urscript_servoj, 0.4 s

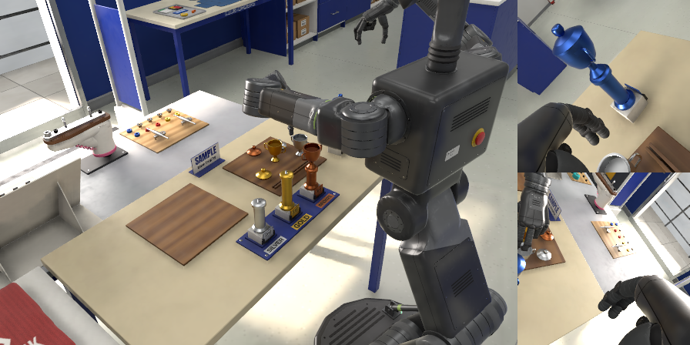R joints 74 58 -39 75 90 -91 -31, 520 -398 376, 1 0 -100, 71 71 0, 69, tips 15 5 124, 23 89 126, 7 88 126, -10 40 66, -21 39 60. L joints 86 7 -108 56 131 -50 -62, 525 -59 136, -1 1 -100, 5 100 1, 70, tips 15 -4 125, 24 -89 125, 7 -90 126, -10 -40 66, -21 -39 59. Torso joints 392. Base. Camera -517 865 926, 67 -47 -58, -60 -80 -6
servoj([1.2857, 1.0051, -0.6771, 1.3075, 1.5780, -1.5946, -0.5485]) # right
rq_move(72) # right
set_thumb([0.015, 0.005, 0.124]) # right
set_index([0.023, 0.089, 0.126]) # right
set_middle([0.007, 0.088, 0.126]) # right
set_ring([-0.010, 0.040, 0.066]) # right
set_little([-0.021, 0.039, 0.060]) # right
servoj([1.4973, 0.1271, -1.8839, 0.9721, 2.2808, -0.8760, -1.0750]) # left
rq_move(69) # left
set_thumb([0.015, -0.004, 0.125]) # left
set_index([0.024, -0.089, 0.125]) # left
set_middle([0.007, -0.090, 0.126]) # left
set_ring([-0.010, -0.040, 0.066]) # left
set_little([-0.021, -0.039, 0.059]) # left
set_torso([0.392])
set_base([0.000, 0.000, 0.0000])

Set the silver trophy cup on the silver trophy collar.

servoj([1.2872, 1.0048, -0.6771, 1.3095, 1.5779, -1.5960, -0.5458]) # right
rq_move(71) # right
set_thumb([0.015, 0.004, 0.124]) # right
set_index([0.024, 0.089, 0.126]) # right
set_middle([0.007, 0.088, 0.125]) # right
servoj([1.4534, 0.0729, -1.9107, 0.8925, 2.2384, -0.7574, -0.9426]) # left
set_ring([-0.010, -0.041, 0.066]) # left
set_little([-0.021, -0.040, 0.059]) # left
set_base([0.000, 0.000, -0.0004])
